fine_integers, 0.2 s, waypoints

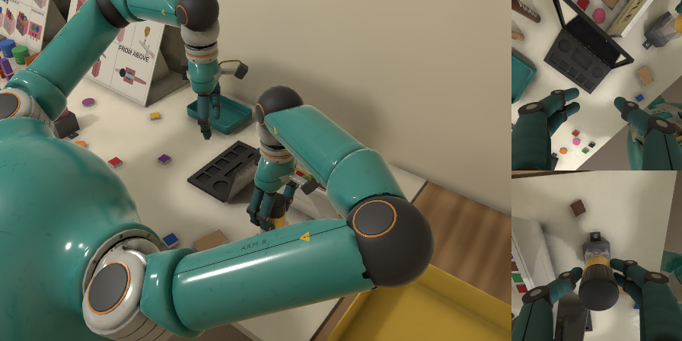R 375 -183 105, -1 0 -100, -99 -13 1, 38, tips 0 -28 146, 12 27 147, -12 27 147. L 401 38 190, 0 0 -100, -71 -70 0, 50, tips 0 34 146, 12 -33 147, -12 -32 147. Base. Camera -45 -587 731, 51 55 -66, 73 -68 -1
37477,-18332,10508,23524,-20727,-147,3807,0,-2835,14589,1151,2657,14693,-1151,2708,14691,40077,3804,18961,28950,-12172,79,4954,0,3395,14571,1151,-3304,14659,-1152,-3234,14677,0,0,0

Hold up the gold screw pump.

37475,-18332,10506,23533,-20714,-146,1980,0,-2235,14590,1151,2057,14693,-1151,2108,14691,40077,3803,18963,28968,-12160,94,4942,0,3385,14597,1152,-3271,14683,-1152,-3272,14683,-19,14,1
